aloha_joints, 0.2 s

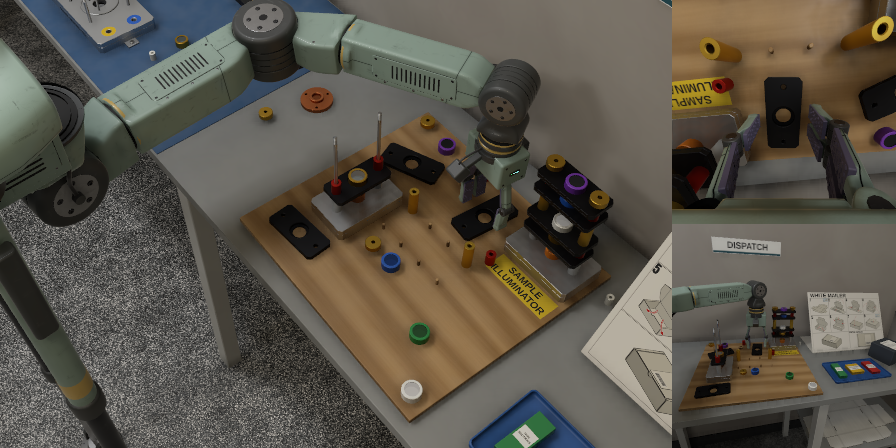R joints -3 96 89 71 85 92 122, 752 -336 845, 0 0 -100, 18 98 0, 61. Torso joints 618. Base. Camera 35 -824 1909, 38 46 -80, 76 -65 -1
[-0.056, 1.671, 1.560, 1.240, 1.478, 1.613, 2.138, 0.51, 0.618, 0.000, 0.000, 0.000]

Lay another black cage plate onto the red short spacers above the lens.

[-0.057, 1.658, 1.569, 1.245, 1.487, 1.600, 2.135, 0.51, 0.618, 0.000, 0.000, 0.000]
